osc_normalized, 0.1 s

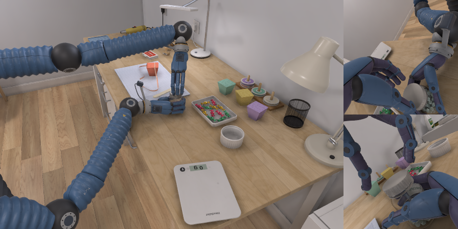R 987 133 40, 84 49 -21, 51 -86 1, 39, tips 15 16 148, 22 73 139, 6 66 141, -10 78 137. L 971 104 119, 0 0 -100, 49 87 0, 75, tips 15 3 142, 23 -86 142, 6 -87 142, -10 -88 137. Camera 556 -746 680, 34 73 -60, 91 -42 0

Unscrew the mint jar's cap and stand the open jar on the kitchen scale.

[0.000, 0.000, 0.000, 0.000, 0.000, 0.000, 0.59, 0.000, 0.000, 0.000, 0.000, 0.000, 0.000, 0.000, 0.000, 0.000, 0.000, 0.000, 0.000, -0.008, -0.001, -0.038, 0.000, 0.000, 0.000, -0.14, 0.000, -0.008, 0.002, 0.000, 0.007, 0.000, 0.000, 0.007, 0.000, 0.000, 0.007, 0.000]
